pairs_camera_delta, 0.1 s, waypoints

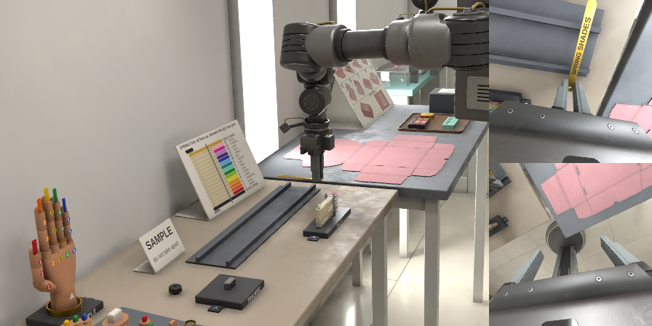R 476 -234 2052, 5 96 27, 61 -25 75, 110. L 195 35 2059, 6 96 28, 47 -27 84, 11. Camera 665, -6 -96 -28

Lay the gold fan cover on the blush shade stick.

R: position x=+0 y=+0 z=-1 rotation rx=+0.1 ry=+0.0 rz=+0.0 | L: position x=-10 y=-5 z=-105 rotation rx=+1.8 ry=+29.9 rz=+8.2 grip=-11
